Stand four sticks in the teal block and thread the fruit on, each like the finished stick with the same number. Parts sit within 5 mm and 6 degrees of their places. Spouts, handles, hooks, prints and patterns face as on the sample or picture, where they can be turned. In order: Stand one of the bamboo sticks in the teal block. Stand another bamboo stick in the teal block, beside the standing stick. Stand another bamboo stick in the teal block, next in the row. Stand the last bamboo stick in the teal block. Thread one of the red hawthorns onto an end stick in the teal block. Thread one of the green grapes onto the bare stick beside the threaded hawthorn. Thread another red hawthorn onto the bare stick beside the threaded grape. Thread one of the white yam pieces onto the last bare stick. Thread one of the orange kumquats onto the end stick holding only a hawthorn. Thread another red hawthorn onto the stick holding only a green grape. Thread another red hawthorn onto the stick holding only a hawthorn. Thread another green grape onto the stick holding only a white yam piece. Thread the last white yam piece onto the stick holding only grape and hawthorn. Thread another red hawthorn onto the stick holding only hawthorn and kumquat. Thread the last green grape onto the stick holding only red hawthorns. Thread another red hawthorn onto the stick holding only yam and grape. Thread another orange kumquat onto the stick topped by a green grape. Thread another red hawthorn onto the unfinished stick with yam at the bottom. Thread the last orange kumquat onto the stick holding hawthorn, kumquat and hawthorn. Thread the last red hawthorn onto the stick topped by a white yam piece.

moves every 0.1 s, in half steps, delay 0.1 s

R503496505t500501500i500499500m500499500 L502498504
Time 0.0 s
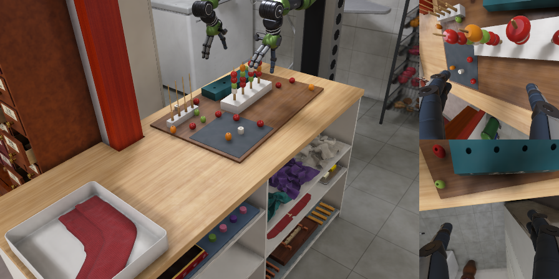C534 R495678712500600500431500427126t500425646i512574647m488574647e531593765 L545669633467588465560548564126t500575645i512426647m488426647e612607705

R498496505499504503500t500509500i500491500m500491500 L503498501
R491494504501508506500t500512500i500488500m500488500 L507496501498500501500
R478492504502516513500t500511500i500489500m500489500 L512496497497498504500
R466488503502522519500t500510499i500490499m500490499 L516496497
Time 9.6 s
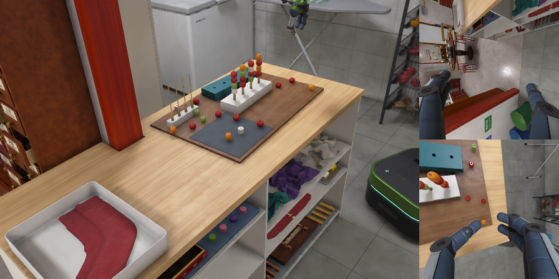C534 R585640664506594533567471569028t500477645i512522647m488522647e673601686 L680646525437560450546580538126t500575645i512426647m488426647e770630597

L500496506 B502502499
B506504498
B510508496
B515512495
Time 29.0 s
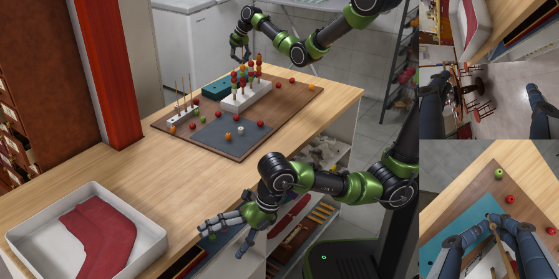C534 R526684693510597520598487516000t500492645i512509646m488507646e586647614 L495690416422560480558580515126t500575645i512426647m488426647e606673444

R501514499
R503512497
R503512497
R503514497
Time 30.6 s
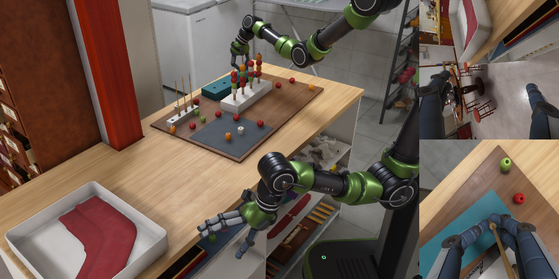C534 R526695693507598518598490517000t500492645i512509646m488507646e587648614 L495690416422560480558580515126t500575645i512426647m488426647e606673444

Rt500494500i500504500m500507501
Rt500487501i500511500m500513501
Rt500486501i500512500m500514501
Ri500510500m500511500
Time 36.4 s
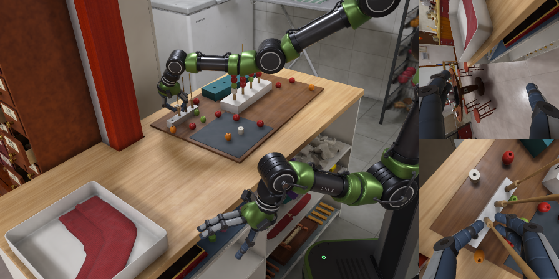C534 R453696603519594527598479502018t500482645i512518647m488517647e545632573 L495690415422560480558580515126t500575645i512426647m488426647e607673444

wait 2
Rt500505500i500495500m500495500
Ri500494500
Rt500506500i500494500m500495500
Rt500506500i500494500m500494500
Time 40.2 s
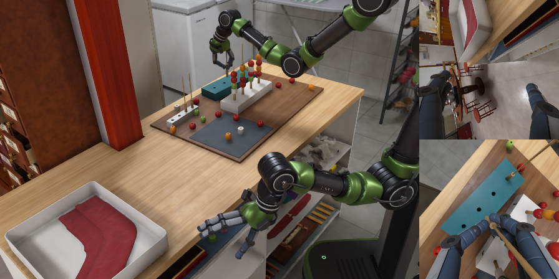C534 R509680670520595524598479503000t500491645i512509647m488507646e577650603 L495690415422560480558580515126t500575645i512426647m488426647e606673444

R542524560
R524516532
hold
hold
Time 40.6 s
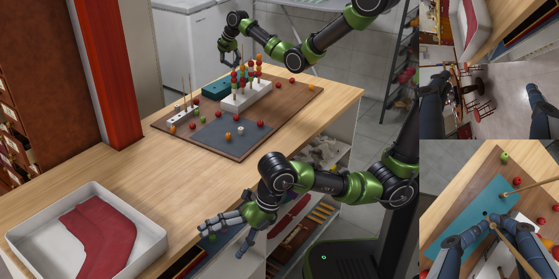C534 R515684680519595524598479503000t500491645i512509647m488507646e579649606 L495690416422560480558580515126t500575645i512426647m488426647e606673444

hold
hold
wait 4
R497502500
R494506506
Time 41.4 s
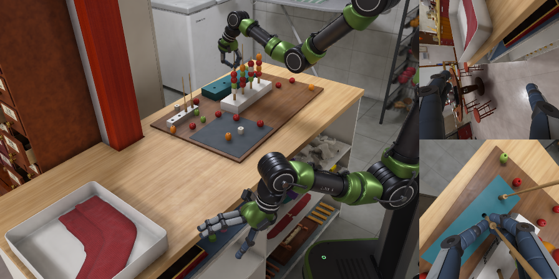C534 R515684680519595524598479503000t500491645i512509647m488507646e579649606 L495690416422560480558580515126t500575645i512426647m488426647e606673444

R494510506
R497510503
R500510500
R501510499
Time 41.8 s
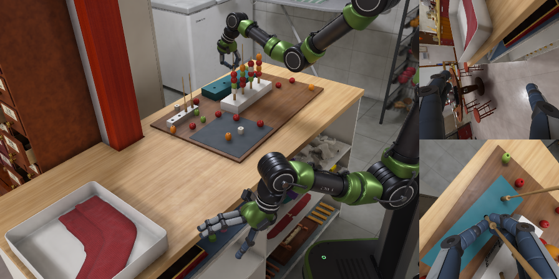C534 R514686681519595524598479503000t500491645i512509647m488507646e578648607 L495690416422560480558580515126t500575645i512426647m488426647e606673444

R501512499
R501514499
R501518499
R503522497
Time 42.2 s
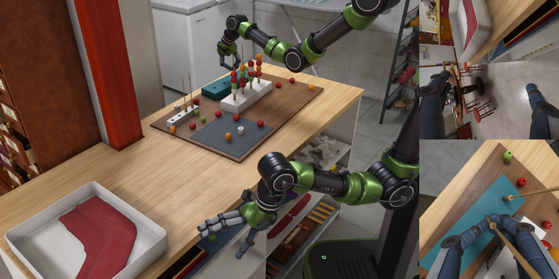C534 R514689681519595524598479503000t500491645i512509647m488507646e579649606 L495690416422560480558580515126t500575645i512426647m488426647e606673444

R503526497
R503528497
R503524497
R503518497
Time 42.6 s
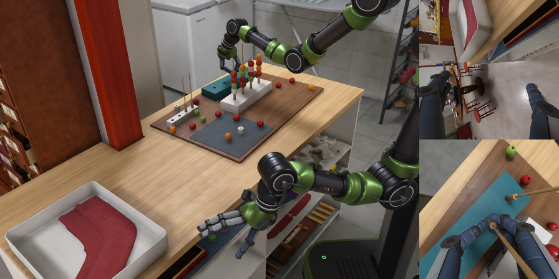C534 R514693681519595524598479503000t500491645i512509647m488507646e579649606 L495690416422560480558580515126t500575645i512426647m488426647e606673444

hold
R501502499
hold
hold
hold
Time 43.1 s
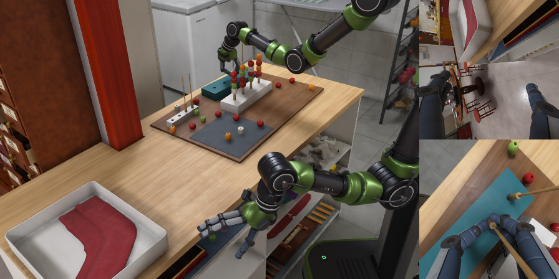C534 R514695681519595524598479503000t500491645i512509647m488507646e579650606 L495690416422560480558580515126t500575645i512426647m488426647e606673444

Rt500502500i500498499m500501500
Rt500495500i500504499m500507500
Rt500488500i500511499m500513500
Rt500487500i500512500m500514501
Rt500490500i500510500
Rm500505500
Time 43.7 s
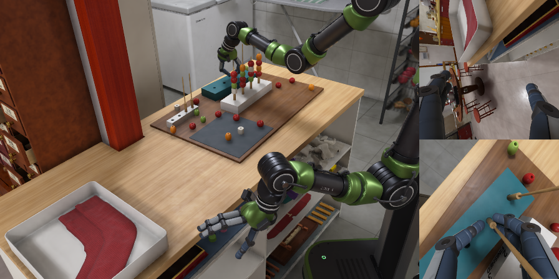C534 R514695681519595524598479503021t500480645i512518647m488519647e579650606 L495690416422560480558580515126t500575645i512426647m488426647e606673444

hold
hold
R503496489
R503490475
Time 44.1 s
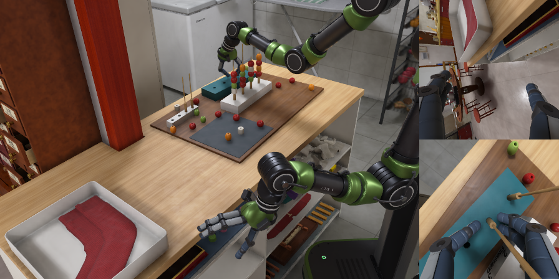C534 R514695681519595524598479503028t500477645i512522646m488522646e579650606 L495690416422560480558580515126t500575645i512426647m488426647e606673444

R504482450
R503474425
R496464404
R480450394
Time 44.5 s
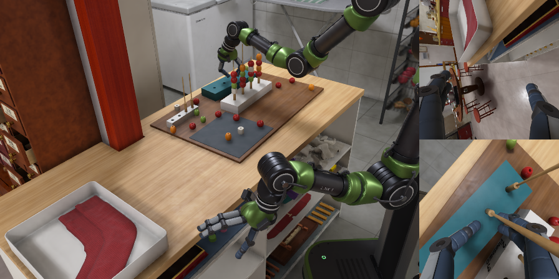C534 R514693673519595524598480503028t500477645i512522646m488522646e581655599 L495690416422560480558580515126t500575645i512426647m488426647e606673444

R462436396501500499500
R444428403
R437428405
R437428405
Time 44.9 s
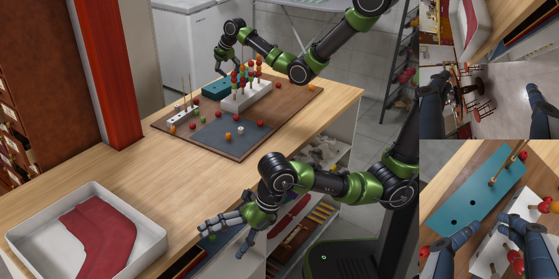C534 R507683656519595525598479503028t500477645i512522646m488522646e577656593 L495690415422560480558580515126t500575645i512426647m488426647e606673444

R444432397500500500500
R449436392501500501500
R455444383
R456452379
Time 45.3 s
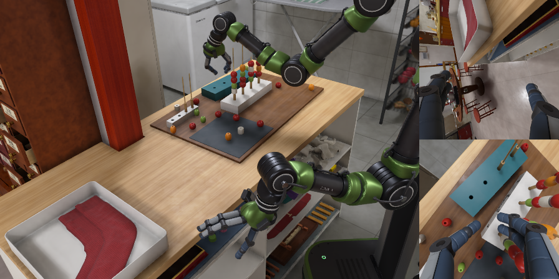C534 R498672639519595526598479503028t500477645i512522646m488522646e571654587 L495690415422560480558580515126t500575645i512426647m488426647e606673444

R456468379501500499500
R452490380
R446520389
R441550400
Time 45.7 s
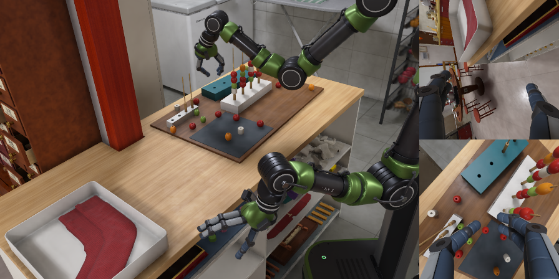C534 R491667622520594527598479503028t500477645i512522646m488522646e567653580 L495690415422560480558580515126t500575645i512426647m488426647e606673444

R433570420501500501500
R420580442
R409574467
R399564491
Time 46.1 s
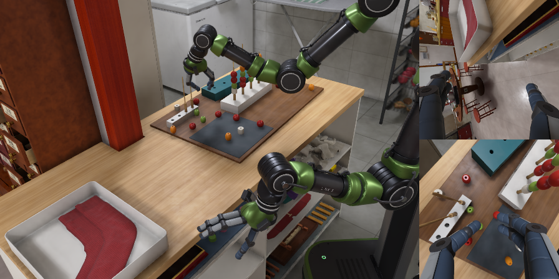C534 R479677607520594527598479503028t500477645i512522646m488522646e564652573 L495690415422560480558580515126t500575645i512426647m488426647e606673444

R407550507
R425538514
R452524512
R476512507
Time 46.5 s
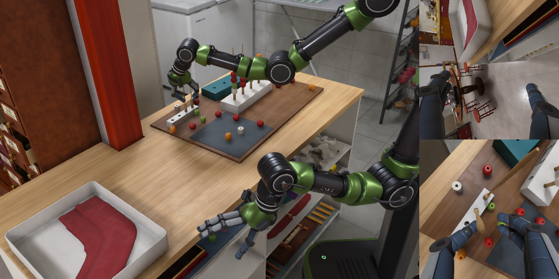C534 R462688607520594527598478503028t500477645i512522646m488522646e552641574 L495690415422560480558580515126t500575645i512426647m488426647e606673444

hold
R500500500501500501500
hold
hold
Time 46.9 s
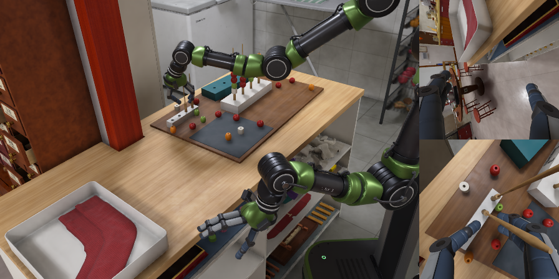C534 R460689607520594527598479503028t500477645i512522646m488522646e551640574 L495690415422560480558580515126t500575645i512426647m488426647e607673444

R503502506t500504500i500496500m500496500
R503508511t500502500i500499500m500499500
R503516517t500504499i500497499m500497499
R502522518t500501500i500499500m500499500
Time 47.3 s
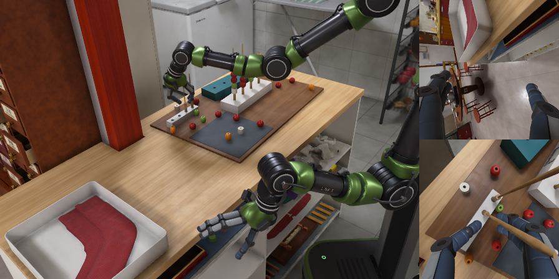C534 R460690608519594528598479503024t500479645i512520646m488520646e551640575 L495690415422560480558580515126t500575645i512426647m488426647e606673444

R502526516t500503499i500498499m500497499
R502528513t500501501i500498501m500498501
R503524506t500501500i500499500m500499500
R503518503t500504499i500498500m500498500
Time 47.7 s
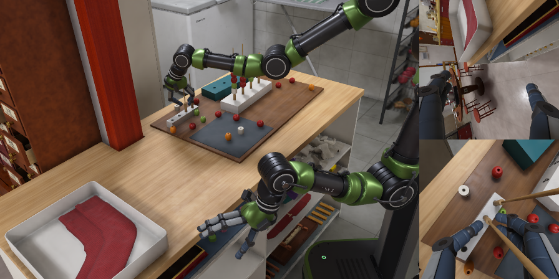C534 R460694611520594528598479503020t500481645i512519646m488518646e551639576 L495690415422560480558580515126t500575645i512426647m488426647e606673444

Rt500501500i500499500m500499500
Rt500499501m500500501
Rt500498501
hold
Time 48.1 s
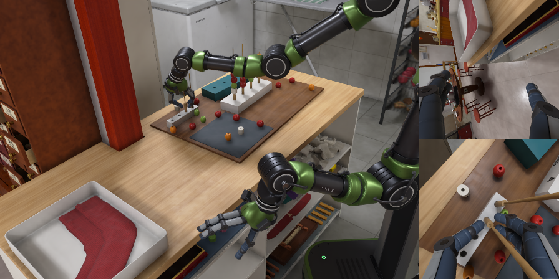C534 R460696611519594528598479503018t500482645i512517646m488517647e551639576 L495690415422560480558580515126t500575645i512426647m488426647e606673444

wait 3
R503498500
hold
hold
Rt500505500i500496500m500494499
hold
R503498500t500505500i500496500m500494500
Rt500505500i500496500m500495500
Rt500505500i500496500m500495500
